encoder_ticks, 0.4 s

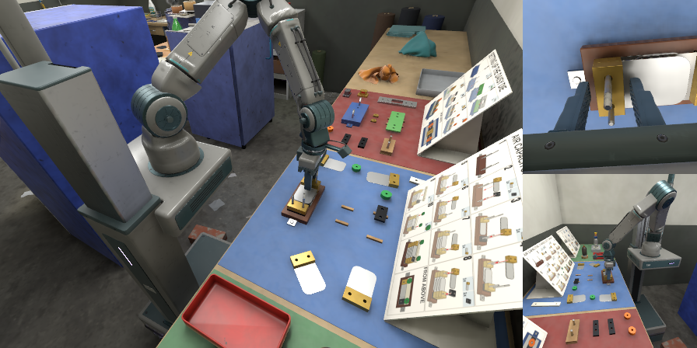R joints 26 50 -52 125 66 41 -32, 208 -380 44, 0 -1 -100, -100 6 0, 41. Torso joints 563. Base. Camera -372 -514 588, 67 35 -66, 42 -90 -5
2343,2613,1451,3467,2804,2512,1683,41,563,0,0,2048

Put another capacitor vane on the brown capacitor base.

2337,2607,1444,3468,2795,2515,1690,42,563,0,0,2048
